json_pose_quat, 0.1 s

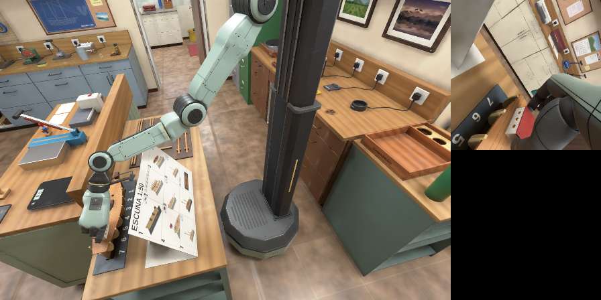R 762 279 114, 42 -2 -91, 5 100 0, 30, tips 19 22 149, 20 89 150, 8 54 75, -14 51 68. Base. Camera 373 736 796, -15 -72 -68, -96 27 -7
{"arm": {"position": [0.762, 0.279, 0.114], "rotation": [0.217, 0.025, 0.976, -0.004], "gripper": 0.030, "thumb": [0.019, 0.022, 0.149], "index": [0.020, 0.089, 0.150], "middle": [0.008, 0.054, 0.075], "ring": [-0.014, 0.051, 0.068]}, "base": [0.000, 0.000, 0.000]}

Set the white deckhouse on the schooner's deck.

{"arm": {"position": [0.762, 0.279, 0.111], "gripper": 0.015, "thumb": [0.020, 0.036, 0.146], "index": [0.022, 0.073, 0.147], "middle": [0.008, 0.053, 0.076]}}
